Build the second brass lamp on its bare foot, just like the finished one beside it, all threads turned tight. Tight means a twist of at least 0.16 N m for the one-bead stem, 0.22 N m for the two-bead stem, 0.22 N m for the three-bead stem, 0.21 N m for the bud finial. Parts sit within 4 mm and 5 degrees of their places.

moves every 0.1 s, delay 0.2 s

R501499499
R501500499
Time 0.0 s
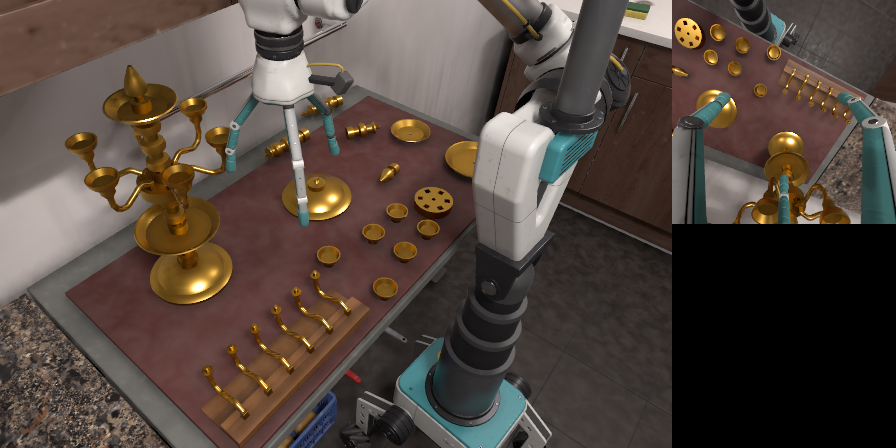C545 R482622399500600500430500429175t500404700i583548700m417548700e540555471

hold
Re499498501
Re499495501
Re500493501
R501500499e500492502
Re499490502
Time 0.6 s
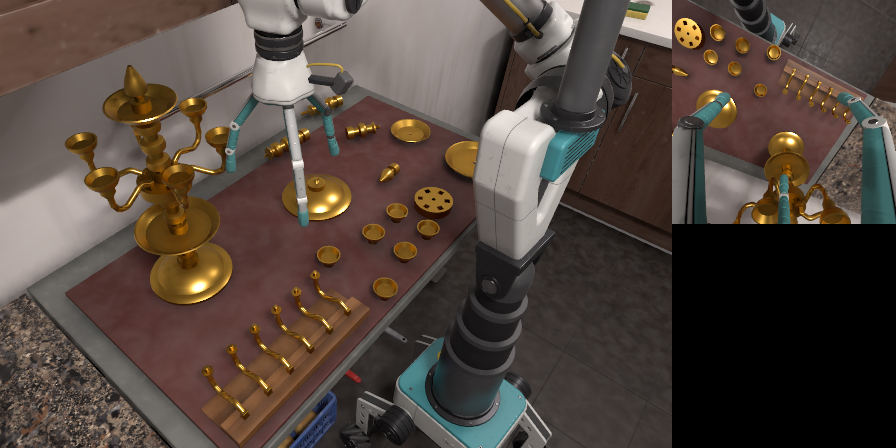C545 R482622399500600500430500429175t500404700i583548700m417548700e540553471

Re499488502
Re499487502
Re499486502
Re498485502
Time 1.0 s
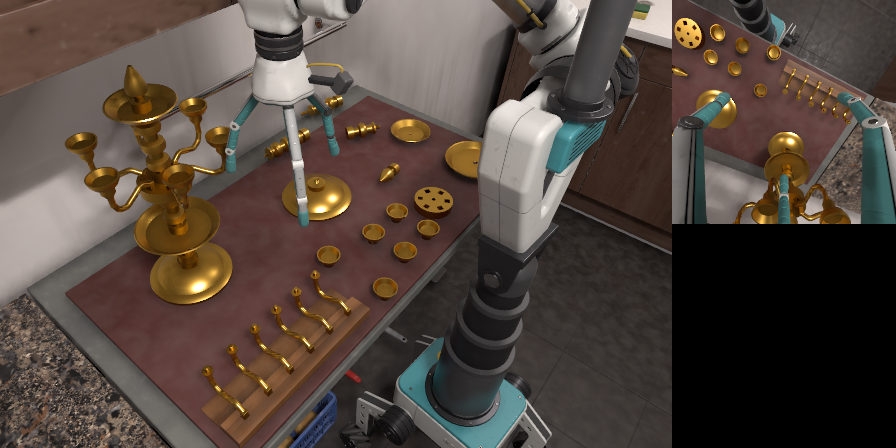C545 R482622399500600500430500429175t500404700i583548700m417548700e540551471

Re498483502
Re497482502
Re497481501
Re497481501
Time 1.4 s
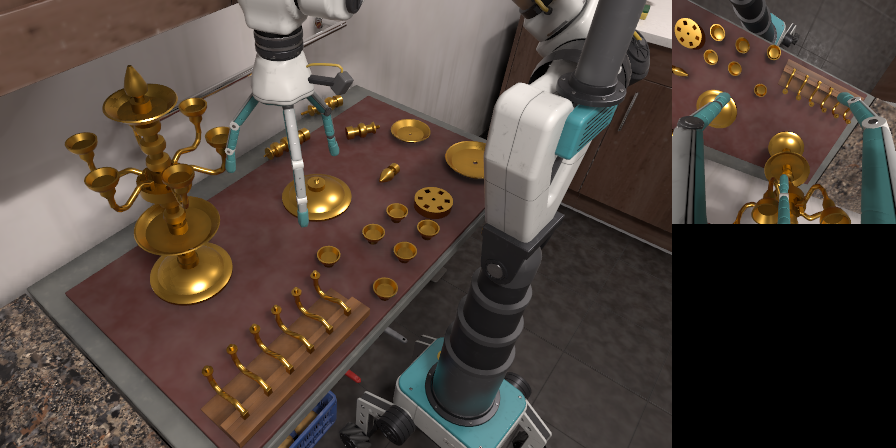C545 R482622399500600500430500429175t500404700i583548700m417548700e539544471

Re497482501
Re496483501
Re496483501
Re496483501
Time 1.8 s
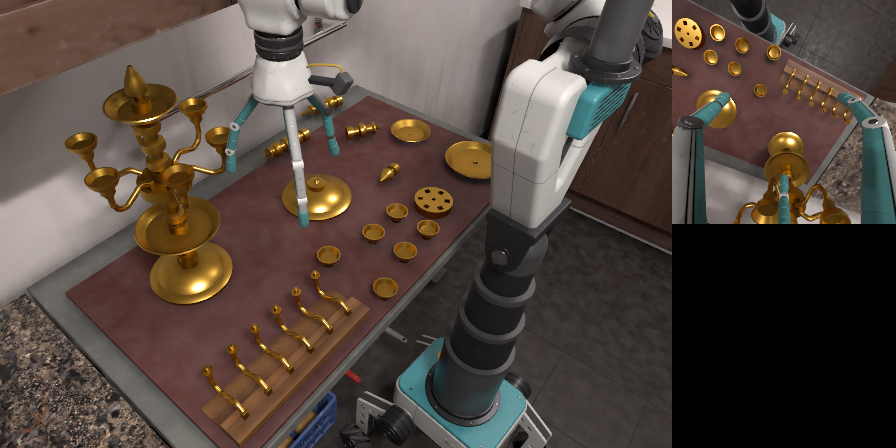C545 R482622399500600500430500429175t500404700i583548700m417548700e538538471

Re495483501
Re495482500
Re495482500
Re495483500
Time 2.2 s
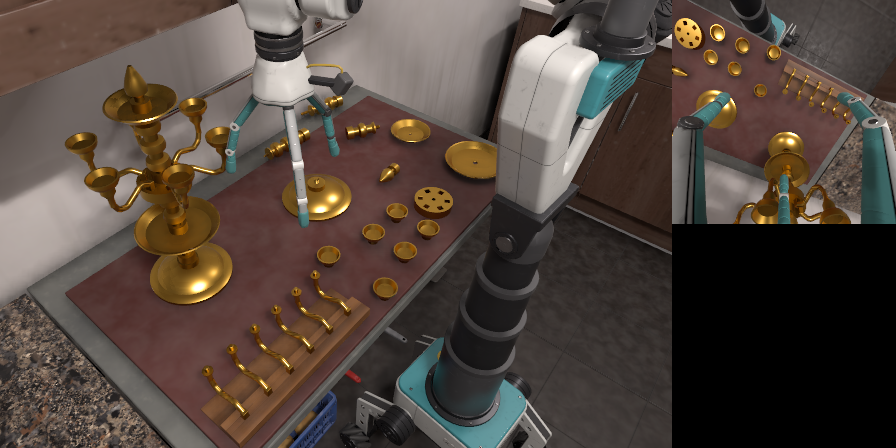C545 R482622399500600500430500429175t500404700i583548700m417548700e537532471

Re495483500
Re495483500
Re495483499
Re495484499
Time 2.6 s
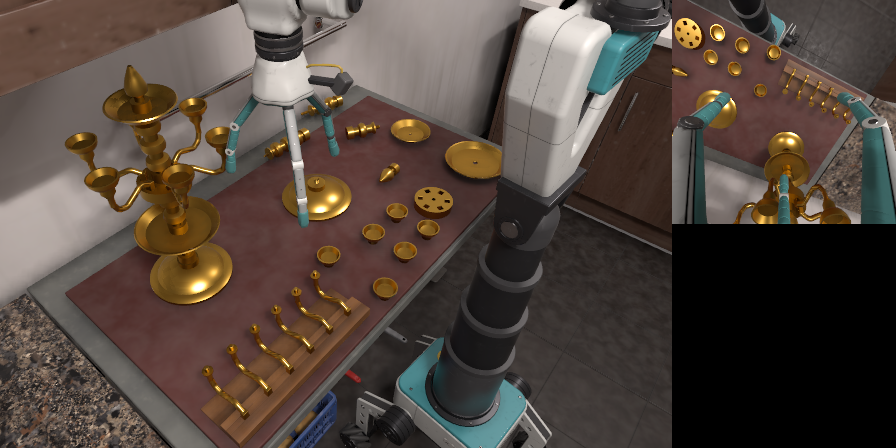C545 R482622399500600500430500429175t500404700i583548700m417548700e535528471

Re495484499
Re495487499
R501498499e496489499
Re497492500
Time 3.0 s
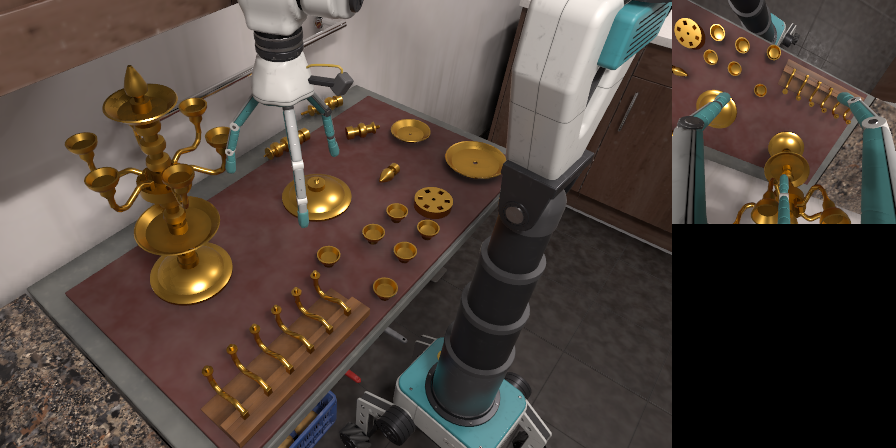C545 R482622399500600500430500429175t500404700i583548700m417548700e534522470

hold
Re499495500
hold
hold
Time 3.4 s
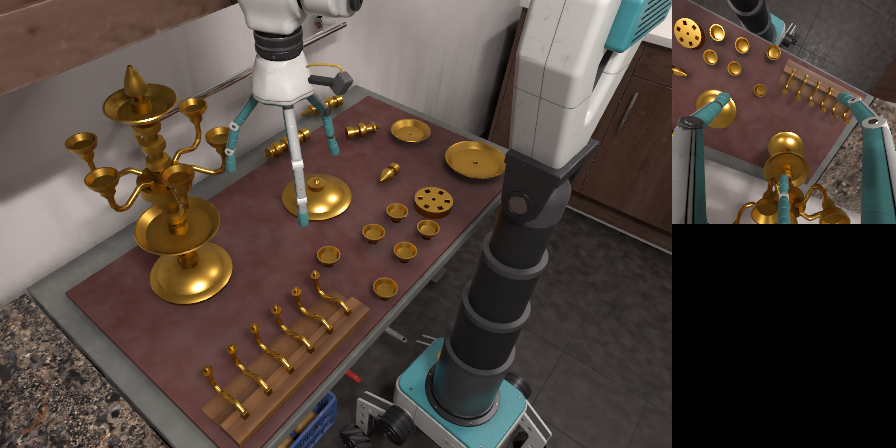C545 R482622399500600500430500429175t500404700i583548700m417548700e532519470

hold
hold
R511505495t500505500i495497500m505497500
R523513492t500511500i491495500m509495500
R539525494500501500500t500512500i490494500m510494500
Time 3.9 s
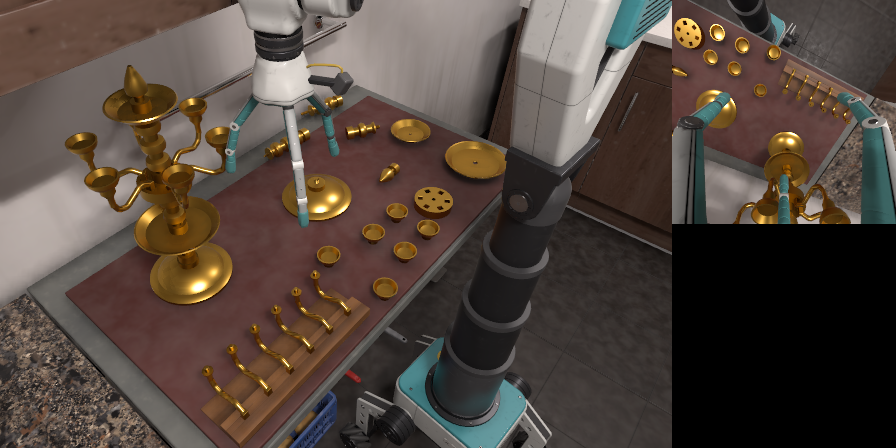C545 R483622399500600500430500429175t500405700i582547700m418547700e532518470

R549533503500503500500t500511500i491495500m510495500
R552538522500506500500t500511500i490495500m510495500
R548539542500509500500t500511500i491495500m509495500e513492531
R541536559500510500500t500511500i491494500m509494500e517491540
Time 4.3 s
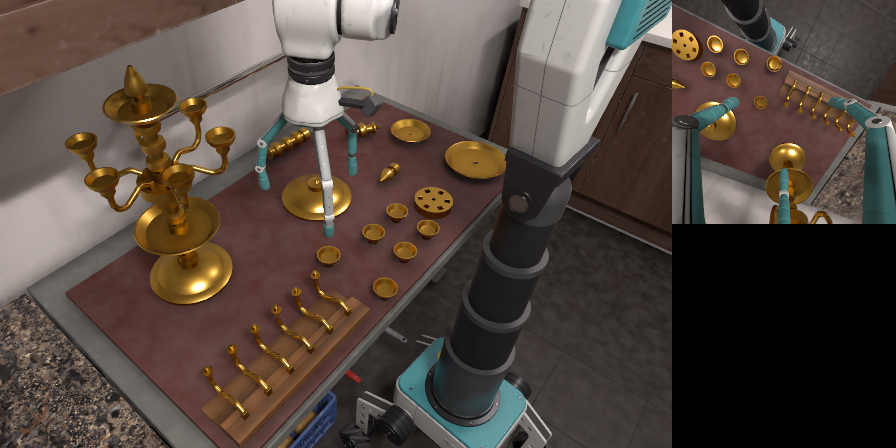C545 R494630398500600500428500430149t500419700i570541700m430541700e533517471

R535533569500510500500t500511500i491494500m509494500e520493545
R529530573500509500500t500511500i490494500m509494500e523496548
R524528576500509500500t500511500i490495500m510495500e525499549
R520526577500509499500t500511500i490495500m510495500e527502550
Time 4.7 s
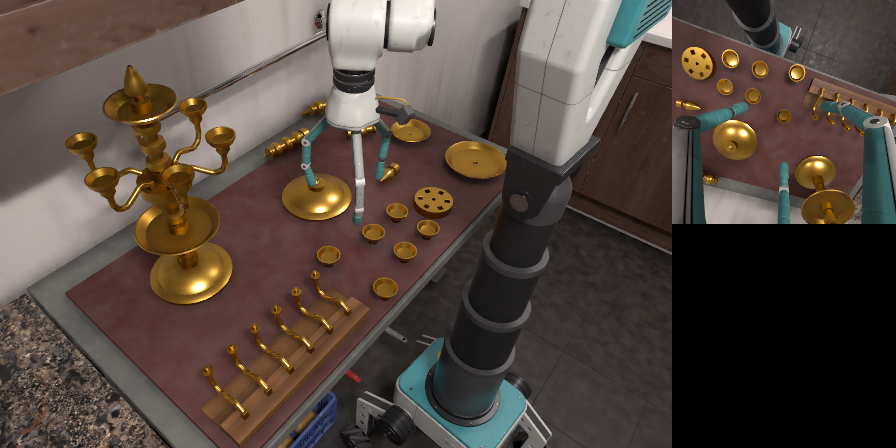C545 R508644420499600500421500439117t500436700i557532700m443532700e540514486

R517524578500509499500t500511500i490494500m510494500e529505550
R515523579500508499500t500511500i490494500m510494500e532506549
R513522579501508500500t500512500i490494500m510494500
R511521579501507500500t500512500i490494500m510494500e540520557
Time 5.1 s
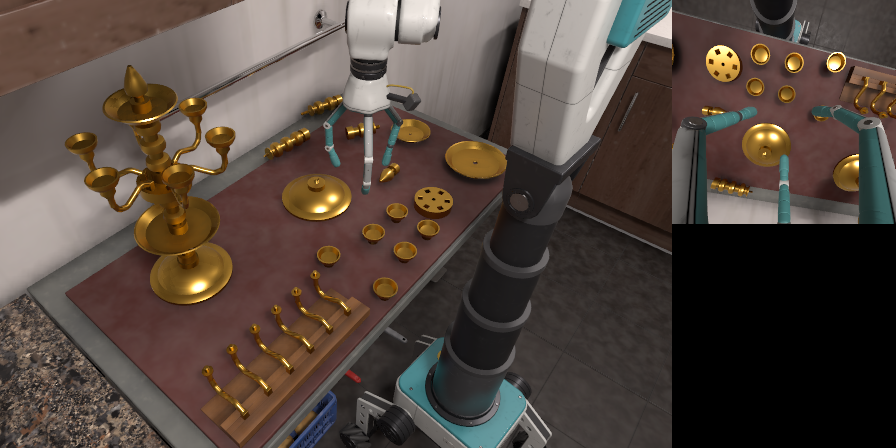C545 R514652446500600499415500448088t500450700i544525700m456525700e549515502

R510521579501508500500t500511500i490494500m510494500e551541570
R509522579501508500500t500511498i486492498m514492498e562561578
R509522581501508500500t500502500i499499500m501499500e571570573
R509522581501508500500t500505499i494497499m506497499e574572561
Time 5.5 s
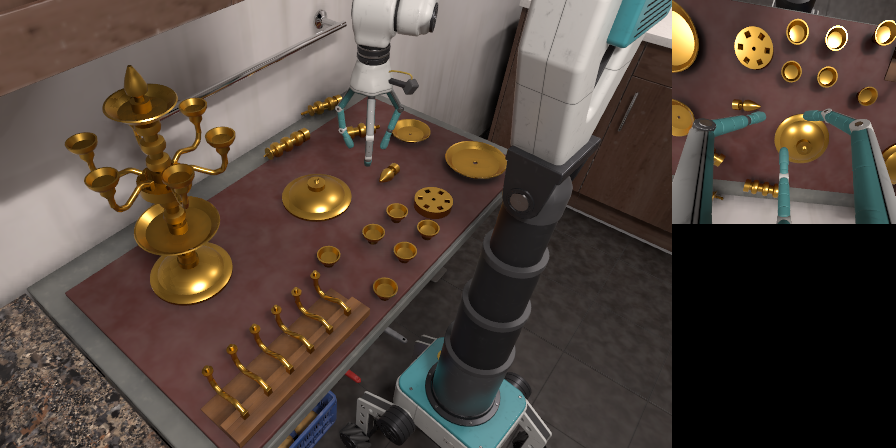C545 R517659472500600499411500455058t500465699i531518699m469518699e564526523

R509522581501508500500t500498501i503502501m497502501e572566546
R509523580501509500500e563552532
R508524580501509500500e550535520
R508524577501510500500e543528514
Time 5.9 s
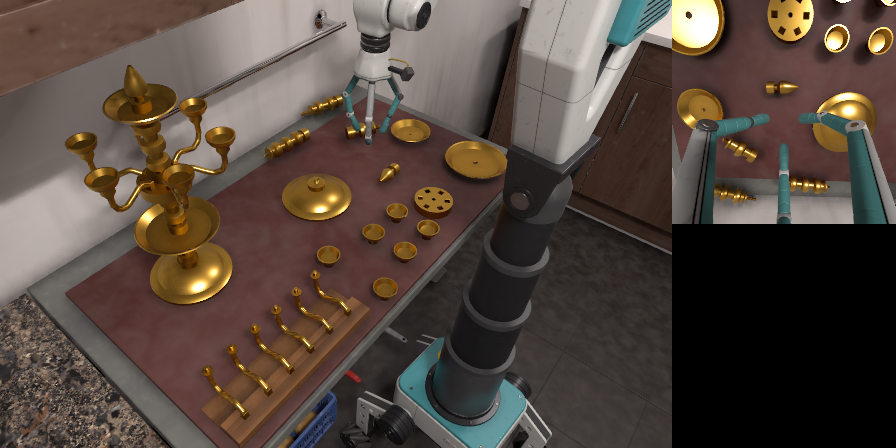C545 R520667499500600499407500464056t500466699i530517699m470517699e588548541

R508524572501509500500t500499500e536529510
R508522560501508500500
R508519546
R505511527
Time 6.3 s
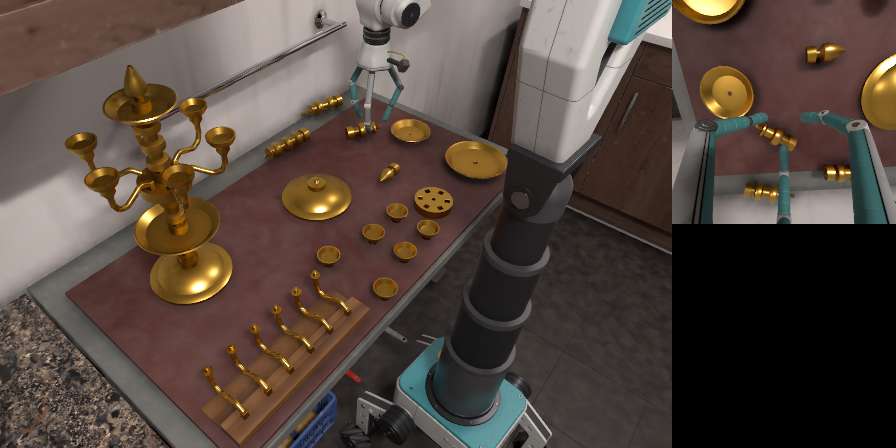C545 R523675524500600499404500474058t500465700i531518700m469518700e600557544

hold
R500500502
hold
hold
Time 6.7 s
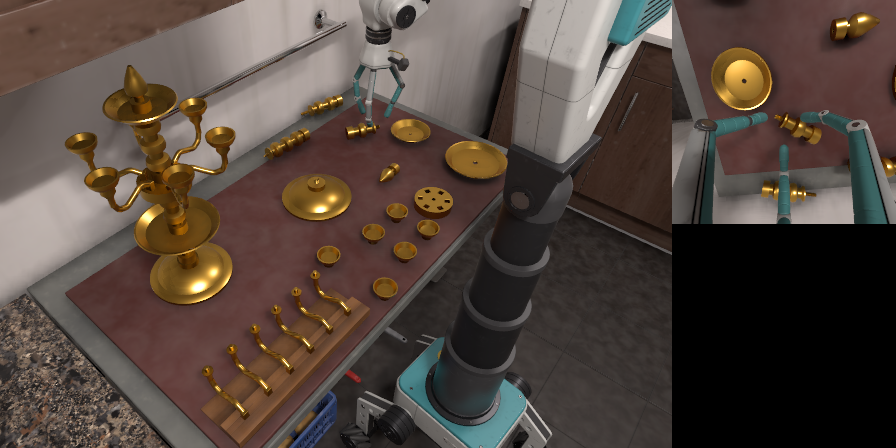C545 R524678531500600499403500475058t500465700i531518700m469518700e602559545

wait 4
R500497497
hold
hold
hold
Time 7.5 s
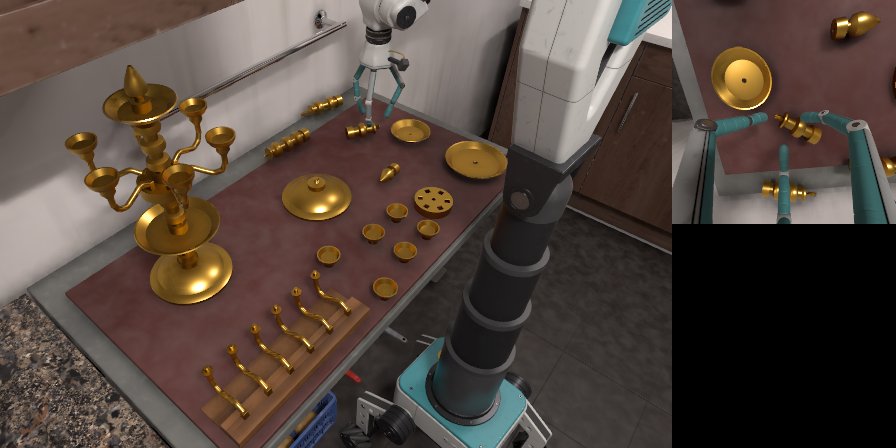C545 R524678531500600500403500475058t500465700i531518700m469518700e602559545

hold
R499508498
R499516497500499500500
R499524497
R499525498
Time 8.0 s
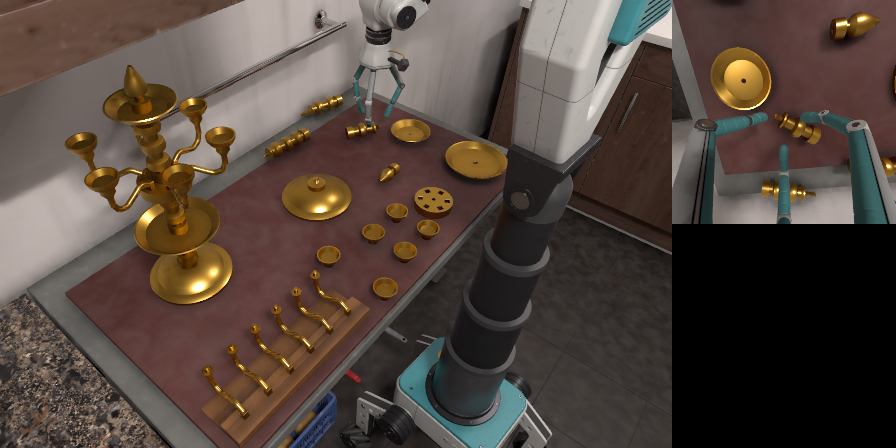C545 R524679531500600500403500475058t500465700i531518700m469518700e602559545

R500518498501499500500
hold
hold
hold
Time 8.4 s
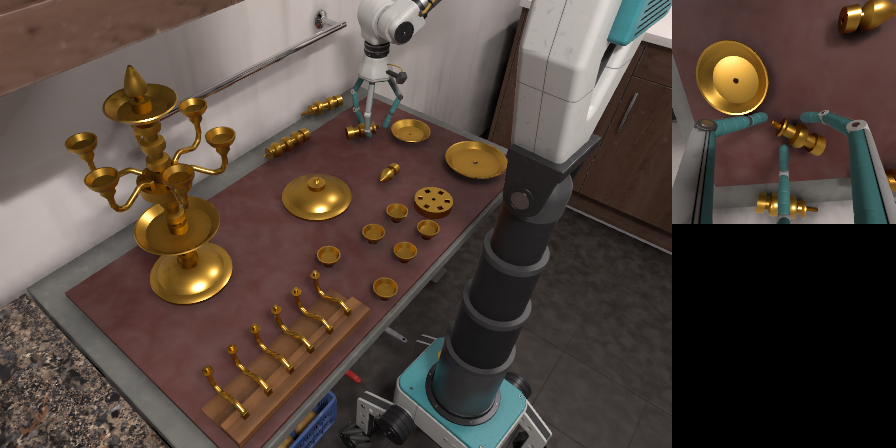C545 R524687530500600500403500474058t500465700i531518700m469518700e600564544

Ri490494500m509494500
R500499499i494496502m506496502
Ri494496502m506496502
Ri493496501m507496501
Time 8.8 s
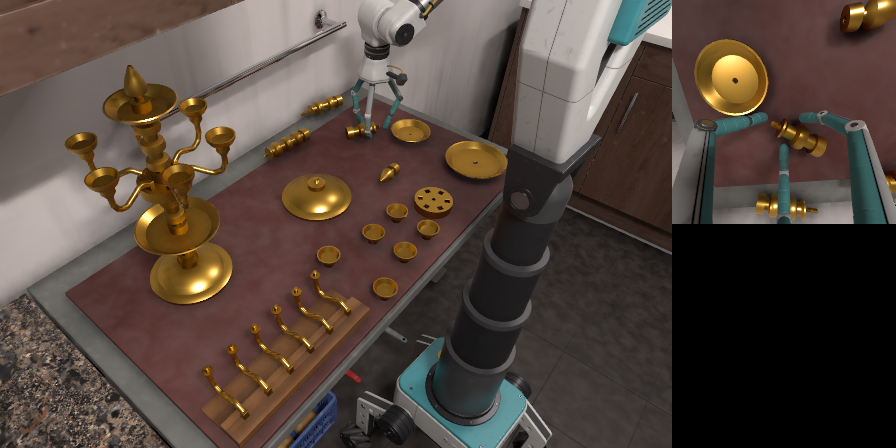C545 R524687530500600500403500474049t500465700i524514700m475514700e600564544

Ri491495500m509495500
Ri490495499m510495499
Ri490494499m510495499
Ri490494498m511494498
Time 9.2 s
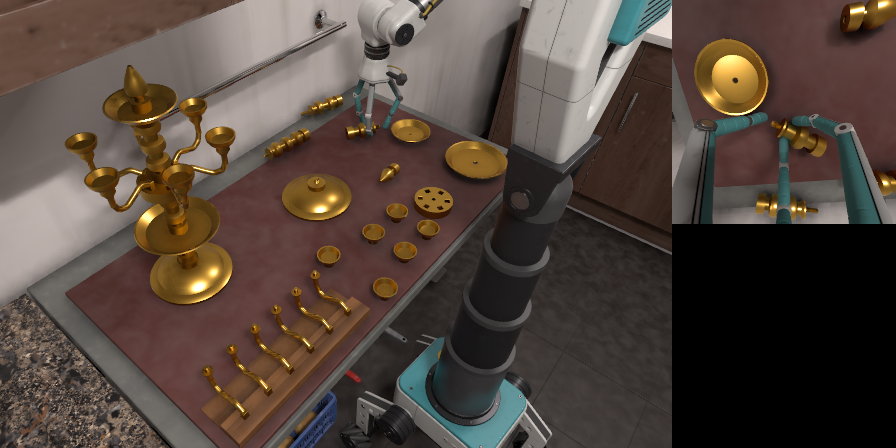C545 R524687530500600500403500474038t500465700i517510701m482510701e600564544

Ri489495498m511495498
hold
Ri491498498m511499498
hold
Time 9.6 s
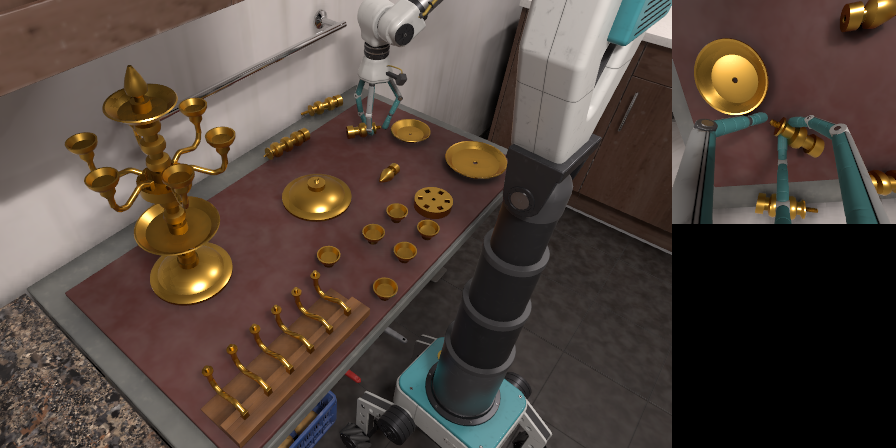C545 R524687530500600500403500474032t500465700i514506702m484506702e600564544

hold
R496490497500500499500m511499497
R490482496501500497500
R482474494502500494500
R476472492503500491500e462484491
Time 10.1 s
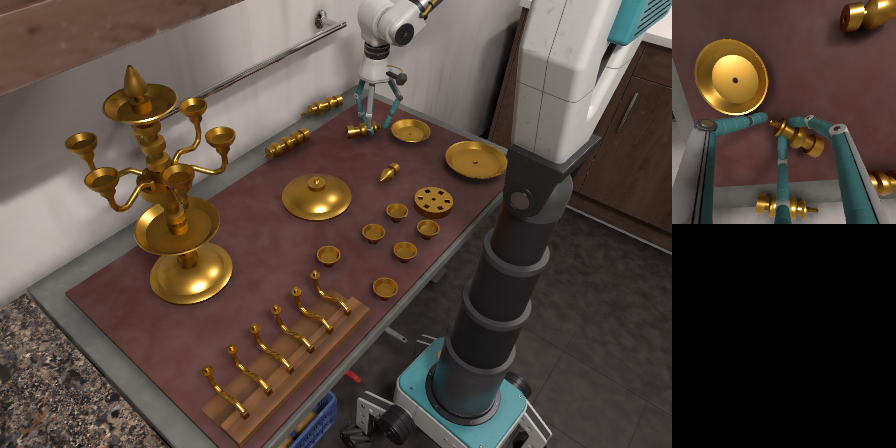C545 R524687530501600500403501474033t500465700i514506702m484506702e600564544

R470474490503500488500e451486486
R468478490504500487500e444489481
R467485489503500489500e446495479
R469490490503500491500e455502480
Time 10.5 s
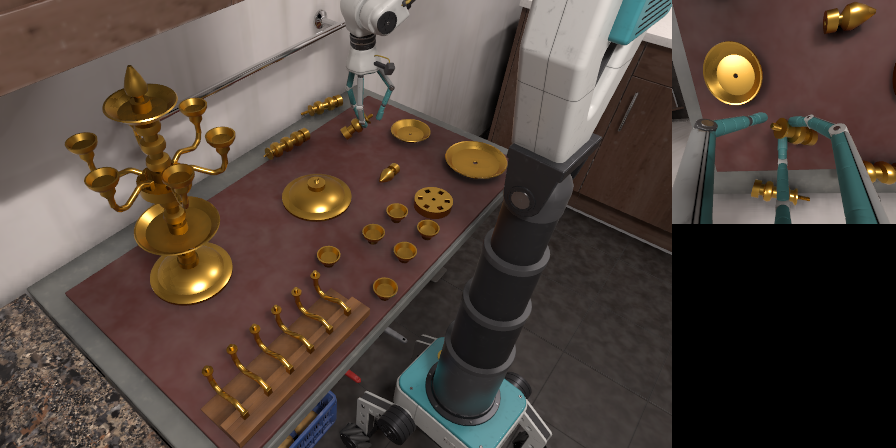C545 R518679529509600503404509474032t500464700i515506702m485506702e589560542

R472497490e466505483
R478502492
R485502494
hold
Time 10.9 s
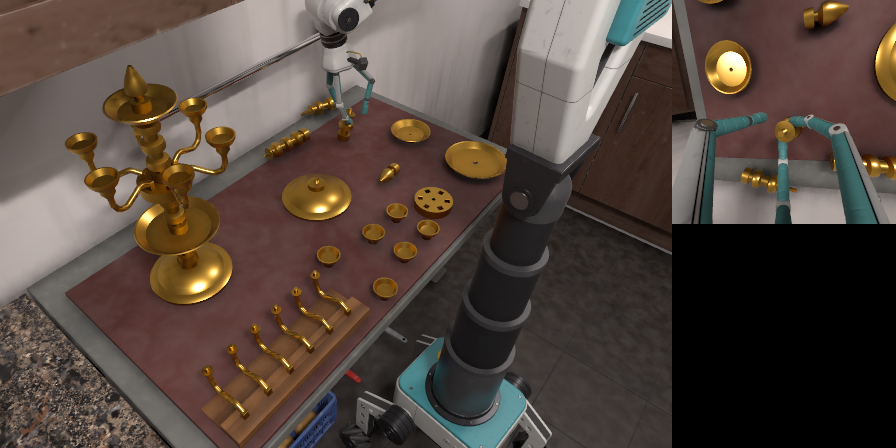C545 R508676526520598506406521475033t500464700i515506702m485507702e573559535

hold
hold
hold
hold
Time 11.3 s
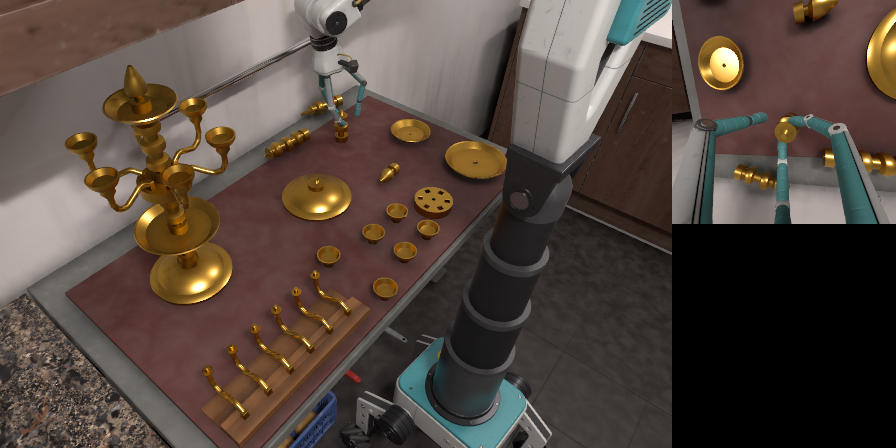C545 R504676525521598506406522475032t500464700i515505702m485506702e569560533

hold
Ri508505500m492505500
Ri507504499m493504499
Ri507504499m493504499
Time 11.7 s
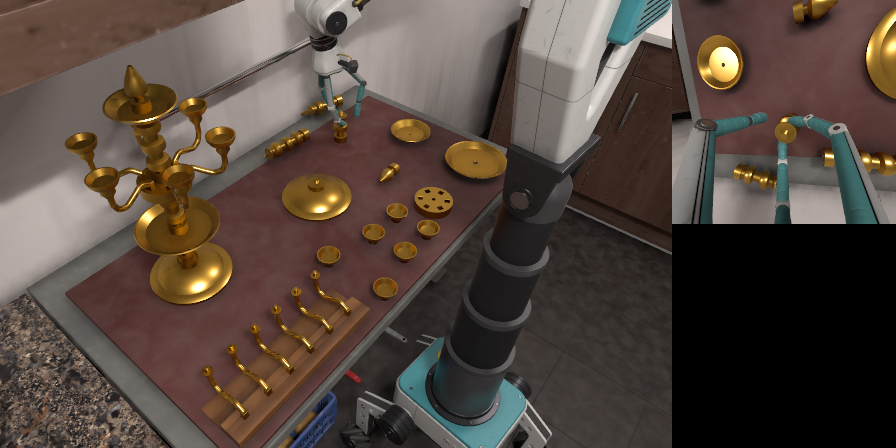C545 R504676525521598506406521475032t500464700i515505702m485506702e569560533

Ri508505499m492505499
R500499499i507506499m493506499
Ri507507499m493506499
Ri505505499m495504499
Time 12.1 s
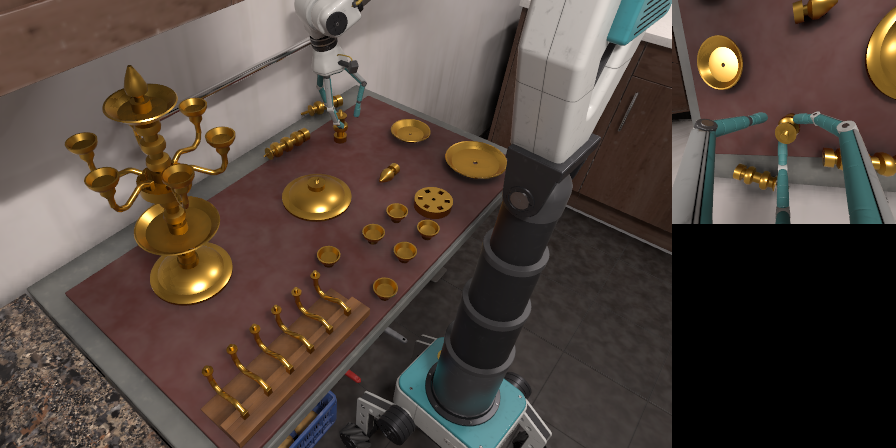C545 R504677525521598506406521475047t500464700i524511701m475512701e569560533

hold
hold
Ri501501500m500501500
hold
hold
